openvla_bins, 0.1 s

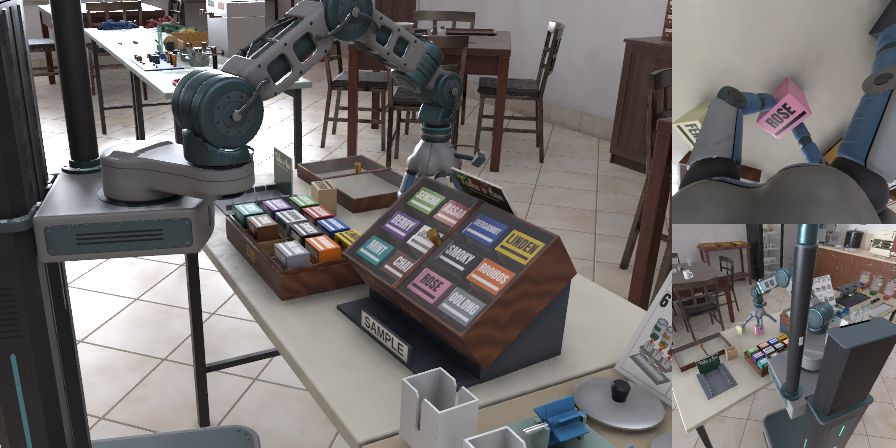R 197 -21 1465, 0 93 37, -99 5 -14, 39, tips 0 -29 157, 124 0 137, 0 29 158, -126 0 136. Base. Camera 594, 1 -93 -37

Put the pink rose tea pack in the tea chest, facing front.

113 120 124 128 125 126 38 128 128 128 128 128 128 128 128 128 128 128 128 128 128 128
